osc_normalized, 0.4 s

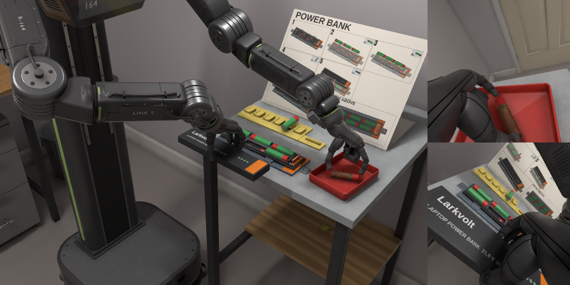R 457 19 88, 0 0 -100, 0 100 0, 52, tips 12 8 105, 17 72 105, 3 72 105, -11 73 102, -23 67 91. L 685 213 34, 13 -27 -95, -90 -43 0, 42, tips 13 -2 103, 13 -77 103, 5 -37 53, -8 -36 47, -18 -35 43. Base. Camera 1063 -642 708, -57 60 -56, 73 68 -2

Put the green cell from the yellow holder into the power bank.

[-0.002, 0.001, 0.001, 0.000, 0.000, 0.000, 0.08, 0.000, 0.000, 0.000, 0.000, 0.000, 0.000, 0.000, 0.000, 0.000, 0.000, 0.000, 0.000, 0.000, 0.000, 0.000, -0.263, 0.120, 0.187, 0.102, 0.007, -0.121, -0.09, 0.007, 0.008, -0.004, -0.002, -0.016, -0.006, 0.000, 0.007, 0.046, 0.001, 0.011, 0.023, -0.001, 0.009, 0.030, 0.000, 0.000, 0.000]
